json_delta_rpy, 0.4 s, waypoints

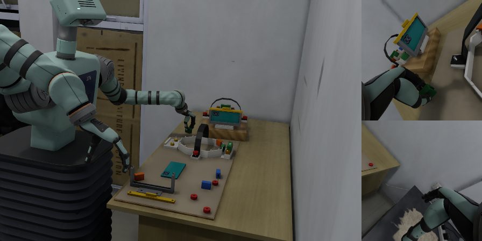R 391 -400 306, 0 0 -100, 100 0 0, 81, tips 13 -10 103, 18 89 104, 3 90 105. L 351 657 54, 0 0 -100, -52 -86 0, 12, tips 13 -26 104, 18 -51 105, 4 -51 106. Base. Camera 752 -1147 685, -23 92 -30, 96 26 6

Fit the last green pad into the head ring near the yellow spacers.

{"left": {"position": {"x": 4.5, "y": -17.4, "z": 17.9}, "rotation": {"roll": -0.1, "pitch": -0.2, "yaw": -25.6}, "grip": 0.00, "thumb": {"thumb_x": 0.9, "thumb_y": -13.5, "thumb_z": -4.4}, "index": {"index_x": -0.6, "index_y": 8.7, "index_z": -2.9}, "middle": {"middle_x": 0.2, "middle_y": 5.2, "middle_z": -2.1}}, "base": {"forward": 0.0, "left": -0.1, "turn_left": 0.0}}
